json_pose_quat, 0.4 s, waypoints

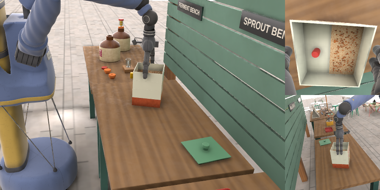R 675 -453 186, 1 1 -100, 37 93 1, 152, tips 0 -100 172, 15 97 174, -15 97 174. Base. Camera 290 -1808 706, 23 87 -43, 97 -24 4
{"arm": {"position": [0.675, -0.453, 0.186], "rotation": [0.003, 0.189, 0.982, 0.006], "gripper": 0.152, "thumb": [0.000, -0.100, 0.172], "index": [0.015, 0.097, 0.174], "middle": [-0.015, 0.097, 0.174]}, "base": [0.000, 0.000, 0.000]}

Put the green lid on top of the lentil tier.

{"arm": {"position": [0.675, -0.453, 0.192], "rotation": [-0.003, 0.193, 0.981, 0.004], "index": [0.015, 0.098, 0.173], "middle": [-0.015, 0.098, 0.173]}}
